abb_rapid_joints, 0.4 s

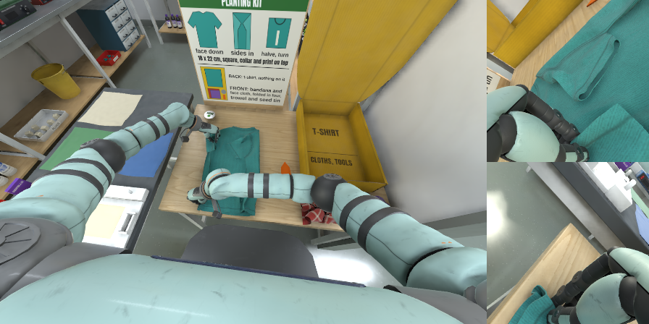R joints 53 2 -82 82 59 -53 19, 269 199 795, 0 2 -100, 3 100 2, 0, tips 12 31 105, 18 43 106, 4 42 106. L joints 51 39 -55 54 121 -58 -54, 558 202 803, 3 -5 -100, -33 94 -6, 0, tips 13 -32 105, 17 -44 106, 5 -42 107. Torso joints 302. Base. Head 7 55. Camera 99 10 1415, 50 6 -86, 12 -99 -1
T_ROB_R: MoveAbsJ [53.4,2.0,-82.1,82.3,58.8,-53.1,19.0], vmax, fine, tool0;
T_ROB_R: g_MoveTo 0.0;
T_ROB_R: Set_thumb [12.4,30.6,105.3];
T_ROB_R: Set_index [18.0,42.6,105.6];
T_ROB_R: Set_middle [3.9,42.1,106.2];
T_ROB_L: MoveAbsJ [50.6,39.3,-54.6,54.5,120.6,-58.5,-54.3], vmax, fine, tool0;
T_ROB_L: g_MoveTo 0.0;
T_ROB_L: Set_thumb [12.7,-31.5,105.1];
T_ROB_L: Set_index [17.2,-43.5,105.9];
T_ROB_L: Set_middle [4.5,-42.0,106.7];
Set_torso [302.3];
Set_base [0.0,0.0,0.0];
Set_head [6.7,55.4];

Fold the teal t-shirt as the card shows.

T_ROB_R: MoveAbsJ [53.9,2.9,-81.7,84.2,59.2,-54.3,20.1], vmax, fine, tool0;
T_ROB_R: Set_thumb [14.3,48.2,99.2];
T_ROB_R: Set_index [16.5,30.8,100.6];
T_ROB_R: Set_middle [3.4,35.3,102.4];
T_ROB_L: MoveAbsJ [50.8,42.7,-54.8,61.7,118.6,-57.2,-50.2], vmax, fine, tool0;
T_ROB_L: Set_thumb [14.3,-48.5,98.8];
T_ROB_L: Set_index [16.4,-31.1,100.8];
T_ROB_L: Set_middle [4.3,-34.0,102.6];
